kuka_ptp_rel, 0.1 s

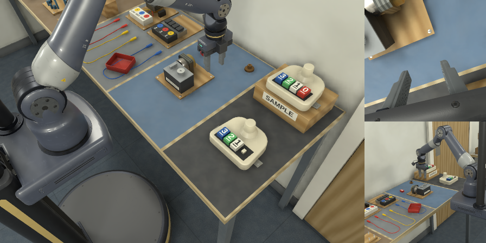R joints 9 52 68 0 60 -93, 597 -90 112, 0 -1 -100, 99 -11 0, 50. Torso joints 545. Base. Camera 40 -649 790, 36 51 -78, 77 -64 -6

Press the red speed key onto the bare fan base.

PTP_REL {A1 -2.04, A2 1.53, A3 -3.01, A4 0.15, A5 1.59, A6 2.32}
